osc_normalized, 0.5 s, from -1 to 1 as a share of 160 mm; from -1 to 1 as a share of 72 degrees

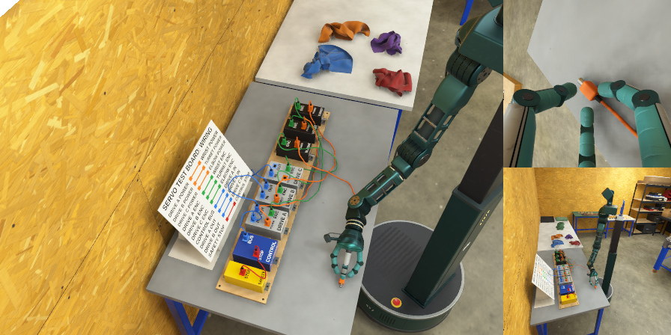R 31 524 35, -35 60 -72, 36 -63 -69, 32, tips 0 -24 152, 22 12 153, -21 12 153. Base. Camera -354 1190 1556, 49 -38 -78, -66 -75 -5

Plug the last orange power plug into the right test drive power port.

[-0.025, 0.047, -0.075, 0.003, -0.001, -0.002, 0.71, 0.000, 0.034, 0.000, -0.037, -0.022, 0.003, 0.030, -0.021, -0.002, 0.000, 0.000, 0.000]
